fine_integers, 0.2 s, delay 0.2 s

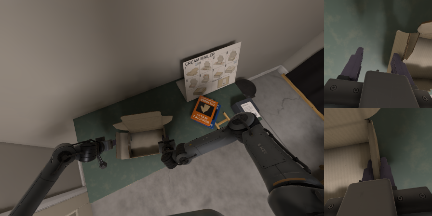R 353 -47 32, 64 0 -77, 2 -100 1, 13. L 354 276 108, 28 -10 -96, 3 -99 11, 59. Base. Head -8 68. Camera 217 -8 886, 37 -5 -93, -14 -99 0
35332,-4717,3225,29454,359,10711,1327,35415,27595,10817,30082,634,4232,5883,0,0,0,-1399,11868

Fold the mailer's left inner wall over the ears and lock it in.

35308,-4713,2985,29331,419,10894,0,35171,23997,11592,29253,803,6859,5966,4,2,-1,-1393,11868
